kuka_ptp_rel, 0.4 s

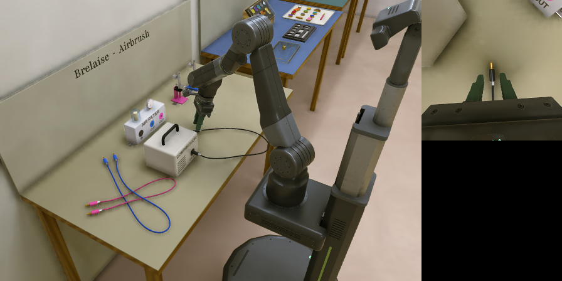R joints 14 36 92 19 46 -73, 525 -128 45, 19 20 -96, 72 -69 0, 30. Torso joints 432. Base. Camera -162 957 998, 38 -67 -63, -87 -50 1

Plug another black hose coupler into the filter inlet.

PTP_REL {A1 0.28, A2 0.75, A3 0.16, A4 1.02, A5 -0.95, A6 -0.17}
